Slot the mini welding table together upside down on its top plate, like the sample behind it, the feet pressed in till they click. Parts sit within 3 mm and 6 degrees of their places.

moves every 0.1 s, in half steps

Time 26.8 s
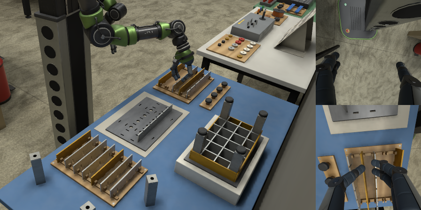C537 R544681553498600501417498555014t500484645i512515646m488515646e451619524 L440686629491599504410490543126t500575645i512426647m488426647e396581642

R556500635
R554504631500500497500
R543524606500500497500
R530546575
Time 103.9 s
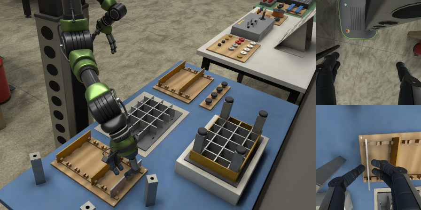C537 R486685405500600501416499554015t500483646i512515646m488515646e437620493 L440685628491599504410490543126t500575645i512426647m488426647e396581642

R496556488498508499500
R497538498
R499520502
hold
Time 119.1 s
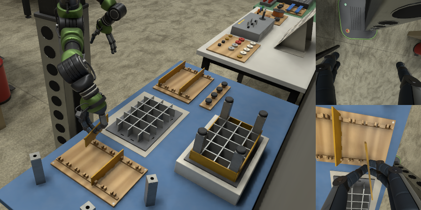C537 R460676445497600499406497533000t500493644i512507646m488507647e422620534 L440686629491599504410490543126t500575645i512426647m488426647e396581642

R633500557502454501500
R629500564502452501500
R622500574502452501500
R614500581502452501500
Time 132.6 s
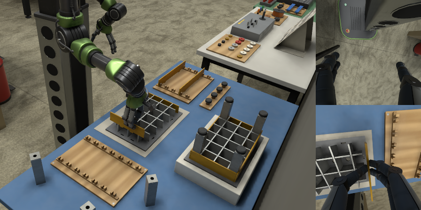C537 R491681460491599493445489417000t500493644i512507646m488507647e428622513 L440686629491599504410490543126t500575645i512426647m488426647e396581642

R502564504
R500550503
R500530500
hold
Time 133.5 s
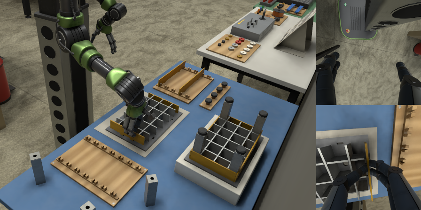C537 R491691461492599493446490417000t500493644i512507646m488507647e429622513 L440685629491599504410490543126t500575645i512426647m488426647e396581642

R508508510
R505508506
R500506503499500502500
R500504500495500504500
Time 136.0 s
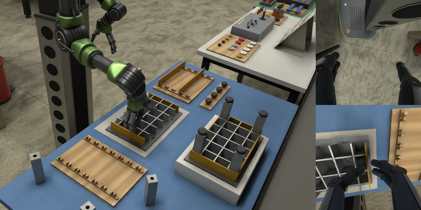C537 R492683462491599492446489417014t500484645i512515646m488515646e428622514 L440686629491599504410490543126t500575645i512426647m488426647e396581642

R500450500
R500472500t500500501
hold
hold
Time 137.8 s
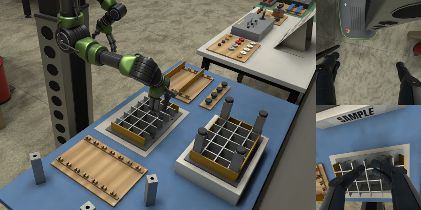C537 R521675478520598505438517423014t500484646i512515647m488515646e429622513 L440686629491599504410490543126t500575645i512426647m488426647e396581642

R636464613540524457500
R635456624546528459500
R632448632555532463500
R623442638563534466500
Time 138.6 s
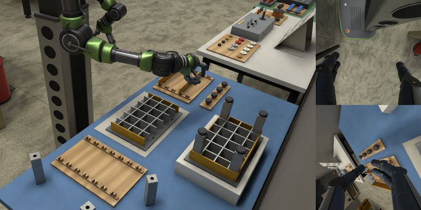C537 R560658522558568546431570482014t500484646i512515647m488515646e432622512 L440686629491599504410490543126t500575645i512426647m488426647e396581642

R559472627591548513500
R547492621592548523500
R532514618591548535500
R515536614585548545500
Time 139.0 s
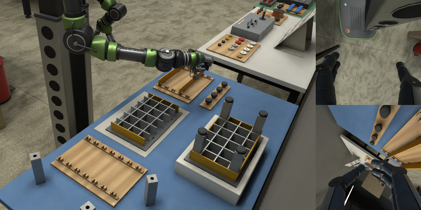C537 R568656542564549559425557534014t500484646i512515647m488515646e434622513 L440686629491599504410490543126t500575645i512426647m488426647e396581642

R502556609575546553500
R493568600554544555500
R491572589528538554500
R489568578498530552500
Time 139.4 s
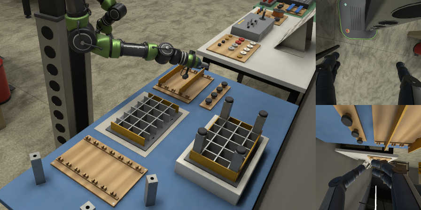C537 R568666557564550558426520564014t500484646i512515647m488515646e437622516 L440686629491599504410490543126t500575645i512426647m488426647e396581642

R487558567475522549500
R480546559461514546500
R469536554455508547500
R457524550453504545500
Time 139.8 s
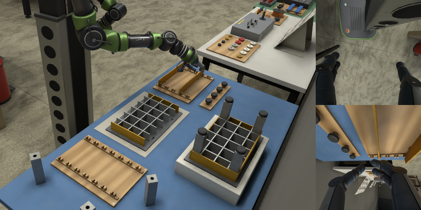C537 R564675567552575540427514567014t500484646i512515647m488515646e444621520 L440686629491599504410490543126t500575645i512426647m488426647e396581642

R445516550455500547500
R437510548459498544500
R431504546462494544500
R427498544466494542500
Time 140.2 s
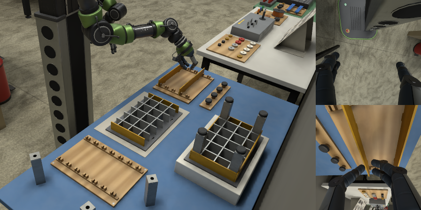C537 R554677574531593521423511563014t500484646i512515647m488515646e450619527 L440686629491599504410490543126t500575645i512426647m488426647e396581642

R426492539470492540500
R429488535472492536500
R434486532477492533500
R440486526480492528500
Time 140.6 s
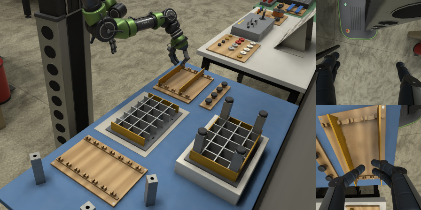C537 R542676580512599508419505559014t500484646i512515647m488515646e453617533 L440686629491599504410490543126t500575645i512426647m488426647e396581642

R449486520484494523500
R458488514486494520500
R470490511490496515500
R481492506
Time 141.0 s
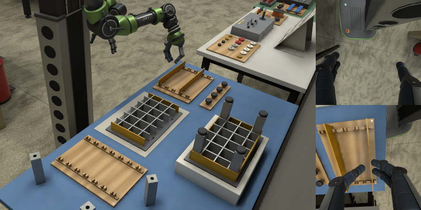C537 R535674582501600500417501556014t500484646i512515647m488515646e454616536 L440686629491599504410490543126t500575645i512426647m488426647e396581642

hold
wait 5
R500500497
R498500496
hold
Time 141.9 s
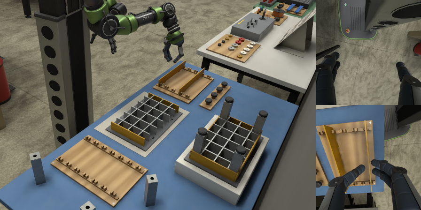C537 R534674583500600500417500556014t500484646i512515647m488515646e454616536 L440686629491599504410490543126t500575645i512426647m488426647e396581642

hold
R500500497
hold
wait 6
R500528497502500501500
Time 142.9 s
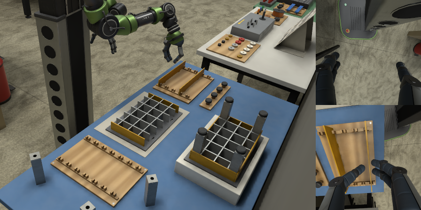C537 R534674582500600500417500556014t500484646i512515647m488515646e454616536 L440686629491599504410490543126t500575645i512426647m488426647e396581642

R500556497
R500578497
R498580499
R498570499
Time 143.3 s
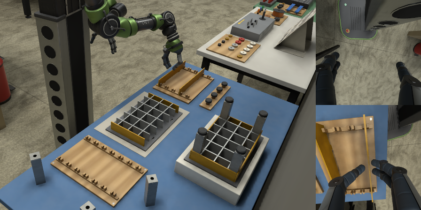C537 R534685582500600500417500556014t500484646i512515647m488515646e455615537 L440686629491599504410490543126t500575645i512426647m488426647e396581642

R497556498
R498536499
hold
hold
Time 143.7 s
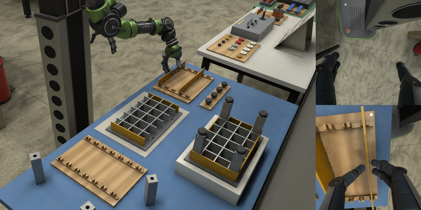C537 R534691582500600500417500556014t500484646i512515647m488515646e456615538 L440686629491599504410490543126t500575645i512426647m488426647e396581642

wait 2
Rt500506500i500495500m500495500
hold
Rt500506500i500495500m500495500
Rt500506500i500495500m500495500
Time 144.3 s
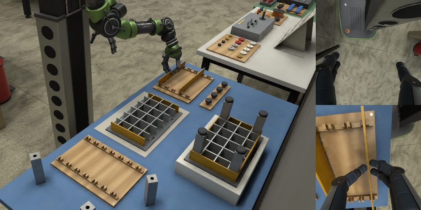C537 R534691582500600500417500556005t500489646i512511647m488511647e456615538 L440686629491599504410490543126t500575645i512426647m488426647e396581642

Rt500506500i500495500m500495500
Rt500501500i500498500m500495500
Rt500507497i500495498m500496498
Rt500517490i500487493m500488493
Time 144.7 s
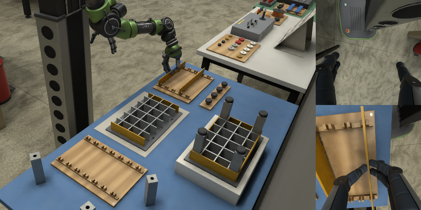C537 R534691582500600500417500556001t500491647i512509647m488509647e456615538 L440686629491599504410490543126t500575645i512426647m488426647e396581642

Rt500526483i500480489m500481489
Rt500527483i500479489m500479489
Ri500479489
hold
hold
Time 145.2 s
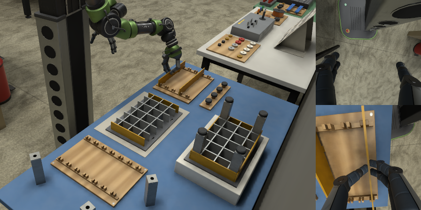C537 R534692582500600500417500556000t500494645i512508646m488508646e456615538 L440686629491599504410490543126t500575645i512426647m488426647e396581642

Rm500479489
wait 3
R500496497
R500480497
R500452497
R500422497
R499404492
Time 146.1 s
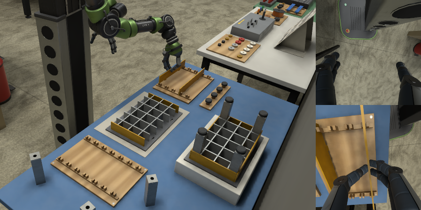C537 R534686582500600500417500556000t500494645i512508646m488508646e455615537 L440686629491599504410490543126t500575645i512426647m488426647e396581642

R494410467502500501500
R490438427
R487468390503500502500
R481488367503500502500
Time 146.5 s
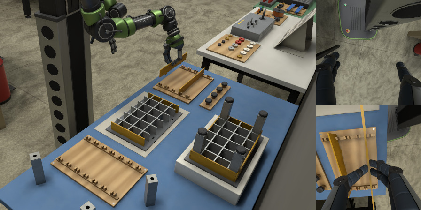C537 R533675574499600501417499556000t500494645i512508646m488508646e450618531 L440686629491599504410490543126t500575645i512426647m488426647e396581642

R480496359503498502500
R480496359503498502500
R481498360503498502500t500524485i500479489
R481498360504500501500
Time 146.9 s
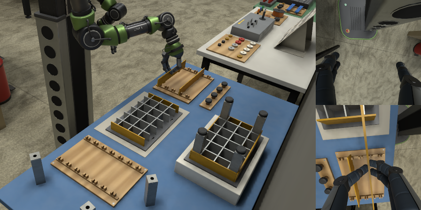C537 R530674551497600503417496555000t500494645i512508646m488508646e440621520 L440686629491599504410490543126t500575645i512426647m488426647e396581642

R481498360504500501500
R481498357504500501500
R481498357503500502500
R481498357503500502500
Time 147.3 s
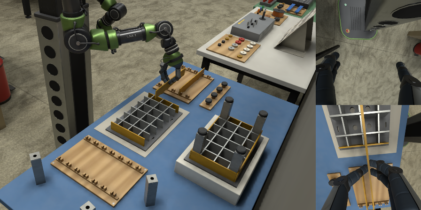C537 R527674529496600506417494555000t500493645i512508646m488508646e431622514 L440686629491599504410490543126t500575645i512426647m488426647e396581642

R481498360503500502500
R481498360
R481498360503500502500
R481498360
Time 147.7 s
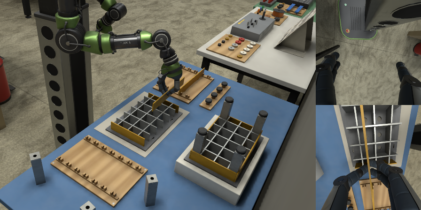C537 R524674506495600508417491555000t500493645i512508646m488508646e427622514 L440686629491599504410490543126t500575645i512426647m488426647e396581642

R481498360504500501500
R481498360
R485512375504498501500
R489534401
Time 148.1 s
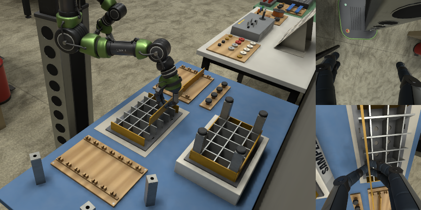C537 R522675484494599511417489554000t500493645i512508646m488508646e428622513 L440686629491599504410490543126t500575645i512426647m488426647e396581642

R492556438m500478488
R495568469
R498566489
R498560499
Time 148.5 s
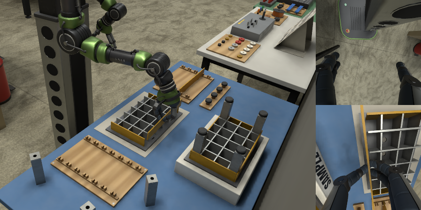C537 R521685476493599511416488553000t500493645i512508646m488508646e430622512 L440685628491599504410490543126t500575645i512426647m488426647e396581642

R497546500
hold
hold
hold
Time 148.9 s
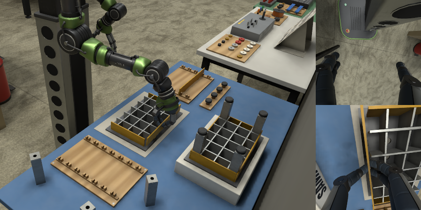C537 R521691476494599511416489553000t500493645i512508646m488508646e431622512 L440685629491599504410490543126t500575645i512426647m488426647e396581642

hold
R500498500
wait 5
R495500504502504504500
R488502506504506508500
